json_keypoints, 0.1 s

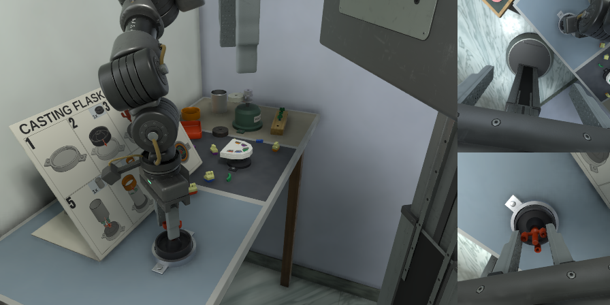R 422 -102 69, 0 0 -100, 42 -91 0, 36. L 316 28 423, 0 0 -100, 0 -100 0, 110. Base. Camera 391 451 519, -13 -87 -48, -99 16 -1
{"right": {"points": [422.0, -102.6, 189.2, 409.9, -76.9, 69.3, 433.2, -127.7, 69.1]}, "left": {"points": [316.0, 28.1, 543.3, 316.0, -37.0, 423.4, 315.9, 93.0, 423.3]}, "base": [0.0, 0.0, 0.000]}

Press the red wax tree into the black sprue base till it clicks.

{"right": {"points": [421.8, -103.7, 181.1, 411.3, -80.7, 61.1, 431.8, -126.0, 61.0]}, "left": {"points": [315.8, 27.6, 543.4, 315.9, -37.5, 423.4, 315.8, 92.5, 423.4]}}
